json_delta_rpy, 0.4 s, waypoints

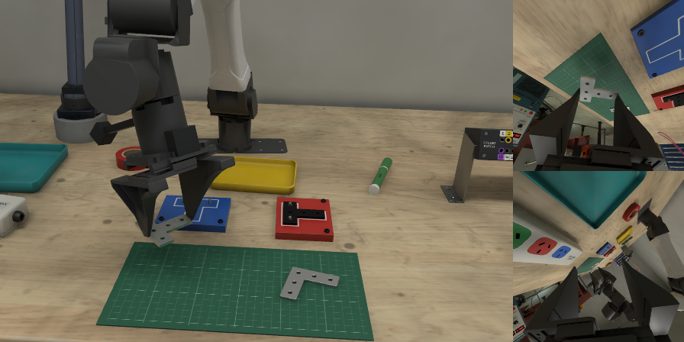R 275 -88 929, -3 83 -56, -81 30 50, 75. L 434 212 886, 25 21 -94, -60 80 2, 59. Camera 998 285 1231, -89 6 -44, 5 100 2

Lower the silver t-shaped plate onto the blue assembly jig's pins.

{"left": {"position": {"x": -26.2, "y": 6.3, "z": 11.2}, "rotation": {"roll": -0.8, "pitch": 0.5, "yaw": -26.4}, "grip": 0.72}}
